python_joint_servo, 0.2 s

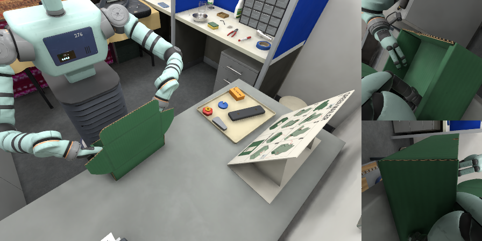R joints 34 34 -18 102 78 -68 -53, 567 -137 849, 65 5 -76, -1 100 5, 3, tips 14 36 103, 22 51 105, 4 53 105. L joints 58 42 -41 92 101 -78 -28, 547 86 873, 26 -1 -97, 3 100 0, 8, tips 13 -23 104, 18 -44 105, 3 -44 105. Torso joints 213. Base. Camera 969 -150 1484, -49 44 -75, 65 76 3
right.servo_j([0.592, 0.589, -0.322, 1.778, 1.354, -1.189, -0.933])
right.gripper.move(0.003)
right.move_thumb(0.014, 0.036, 0.103)
right.move_index(0.022, 0.051, 0.105)
right.move_middle(0.004, 0.053, 0.105)
left.servo_j([1.018, 0.728, -0.714, 1.606, 1.767, -1.362, -0.484])
left.gripper.move(0.008)
left.move_thumb(0.013, -0.023, 0.104)
left.move_index(0.018, -0.044, 0.105)
left.move_middle(0.003, -0.044, 0.105)
torso.move(0.213)
base.move(0.000, 0.000, 0.000)

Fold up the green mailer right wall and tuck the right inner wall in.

right.servo_j([0.588, 0.584, -0.324, 1.770, 1.346, -1.181, -0.950])
right.gripper.move(0.000)
right.move_thumb(0.018, 0.064, 0.086)
right.move_index(0.016, 0.032, 0.096)
right.move_middle(0.004, 0.042, 0.100)
left.servo_j([1.018, 0.728, -0.713, 1.604, 1.768, -1.363, -0.485])
left.gripper.move(0.000)
left.move_thumb(0.016, -0.055, 0.091)
left.move_index(0.016, -0.024, 0.094)
left.move_middle(0.004, -0.035, 0.099)
